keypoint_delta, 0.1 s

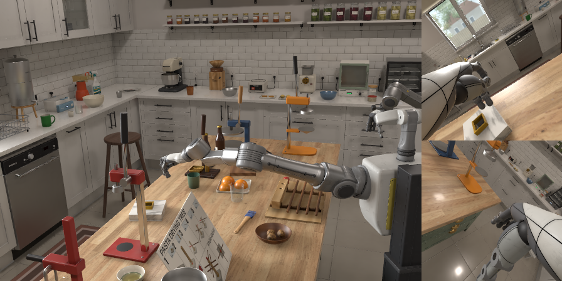R 826 673 2136, 0 100 0, -11 0 99, 104, tips 9 -10 133, 25 112 135, 7 113 135, -11 113 131. L -215 778 1912, -25 95 19, 89 30 -34, 0, tips 28 -96 109, 25 -103 118, 6 -59 135, -12 -59 131. Base. Camera 942, -1 31 95, 100 4 0

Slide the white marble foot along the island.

R500500500 L447528475485496502484494497t500500500i499513497m500500499r500500500 B500500500
